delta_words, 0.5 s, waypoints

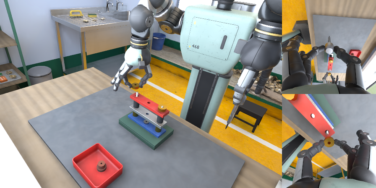R 9 347 607, -1 100 1, -98 -1 -21, 23, tips 0 -21 145, 23 78 144, 0 20 146, -23 84 143. L 276 237 393, -1 100 0, -69 -1 -73, 20, tips 0 21 145, 23 -78 145, 0 -17 146, -23 -78 145. Base. Camera 532, 5 54 84, 100 -8 0

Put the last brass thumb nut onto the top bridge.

R right 4 down 1 near 3 ccw 5 close 15t500510497i500499501m500485495r500504497 L left 1 tipaway 0 close 15t500487495i500499500m500519492r500499500 B500500500
